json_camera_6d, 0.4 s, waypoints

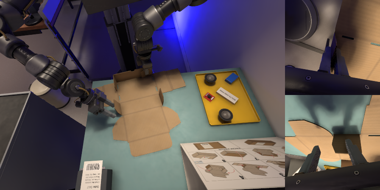R -144 74 673, 62 48 62, -19 -68 71, 58. L 22 -136 799, 9 49 87, 23 84 -49, 8. Base. Camera 1522, -9 -49 -87
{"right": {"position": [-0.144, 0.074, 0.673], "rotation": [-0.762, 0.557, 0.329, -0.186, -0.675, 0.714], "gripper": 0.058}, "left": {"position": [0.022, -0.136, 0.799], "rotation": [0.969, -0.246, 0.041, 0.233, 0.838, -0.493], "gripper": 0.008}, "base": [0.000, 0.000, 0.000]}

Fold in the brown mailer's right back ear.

{"right": {"position": [-0.085, 0.062, 0.682], "rotation": [-0.898, 0.412, 0.154, -0.187, -0.674, 0.714], "gripper": 0.057}, "left": {"position": [0.023, -0.136, 0.799], "rotation": [0.969, -0.242, 0.040, 0.230, 0.841, -0.490], "gripper": 0.000}, "base": [0.000, 0.000, 0.001]}
